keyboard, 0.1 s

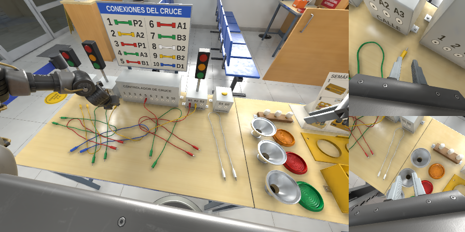R 432 319 251, -25 91 34, 81 0 59, 26. L -359 567 541, -8 84 53, 99 1 14, 25. Base. Camera 616, 0 78 62, 100 0 0

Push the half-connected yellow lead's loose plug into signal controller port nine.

L> a4 f7 w4 e5
